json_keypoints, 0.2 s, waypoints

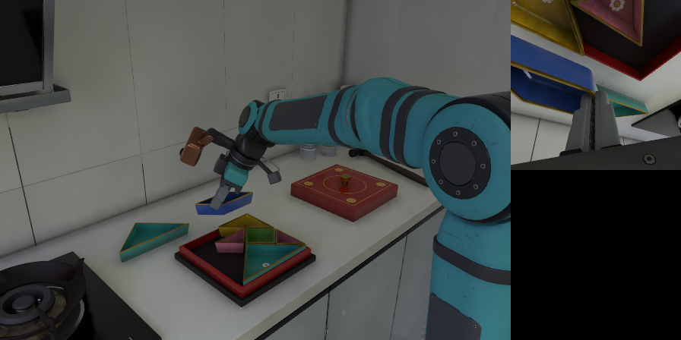R 689 110 118, 26 40 -88, -91 41 -8, 2. Camera -181 382 587, 85 -36 -39, -39 -92 0
{"arm": {"points": [657.9, 61.7, 223.2, 699.0, 105.1, 118.6, 678.9, 114.2, 116.8]}}

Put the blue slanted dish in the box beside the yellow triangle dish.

{"arm": {"points": [618.4, 100.5, 207.2, 658.4, 144.6, 102.6, 640.2, 152.8, 101.0]}}
